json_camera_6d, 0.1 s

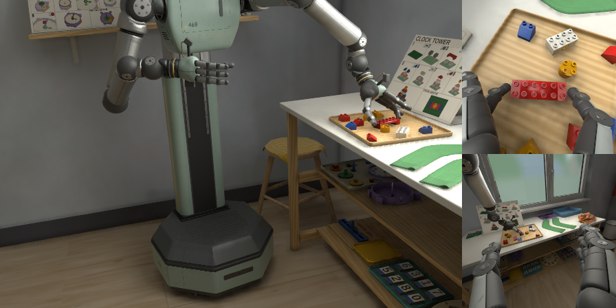R -15 -261 1427, 99 5 -11, -12 36 -92, 126, tips 0 -75 145, 23 74 147, 0 74 147, -23 74 147. L 544 -125 1622, 37 89 -28, -88 23 -43, 97, tips 0 59 145, 23 -99 132, 0 -56 147, -23 -103 129. Base. Camera 1253, -7 -94 -34
{"right": {"position": [-0.015, -0.261, 1.427], "rotation": [0.003, -0.930, -0.367, -0.121, 0.364, -0.924], "gripper": 0.126, "thumb": [0.000, -0.075, 0.145], "index": [0.023, 0.074, 0.147], "middle": [0.000, 0.074, 0.147], "ring": [-0.023, 0.074, 0.147]}, "left": {"position": [0.544, -0.125, 1.622], "rotation": [0.314, -0.400, -0.861, -0.876, 0.227, -0.425], "gripper": 0.097, "thumb": [0.000, 0.059, 0.145], "index": [0.023, -0.099, 0.132], "middle": [0.000, -0.056, 0.147], "ring": [-0.023, -0.103, 0.129]}, "base": [0.000, 0.000, 0.000]}

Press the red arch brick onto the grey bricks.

{"right": {"position": [-0.015, -0.261, 1.427], "rotation": [0.002, -0.931, -0.366, -0.121, 0.363, -0.924], "gripper": 0.126, "thumb": [0.000, -0.075, 0.145], "index": [0.023, 0.074, 0.147], "middle": [0.000, 0.074, 0.147], "ring": [-0.023, 0.074, 0.147]}, "left": {"position": [0.544, -0.122, 1.622], "rotation": [0.314, -0.401, -0.860, -0.875, 0.228, -0.426], "gripper": 0.090, "thumb": [0.000, 0.056, 0.145], "index": [0.023, -0.103, 0.129], "middle": [0.000, -0.051, 0.147], "ring": [-0.023, -0.103, 0.129]}, "base": [0.000, 0.000, 0.000]}
